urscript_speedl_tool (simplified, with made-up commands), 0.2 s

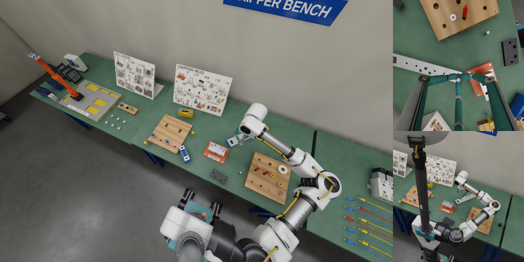R 266 830 374, 1 100 1, -98 1 -20, 7, tips 0 -11 199, 8 5 199, -9 5 199. Base. Camera 972, 0 88 47, 100 1 0

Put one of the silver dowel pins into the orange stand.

speedl(in_tool([-0.035, 0.174, -0.013, -0.02, -0.01, -0.28]), a=5)
rq_move(255)
set_thumb([0.000, 0.000, 0.000])
set_index([0.000, 0.000, 0.000])
set_middle([0.000, 0.000, 0.000])
set_base([0.000, 0.000, 0.00])
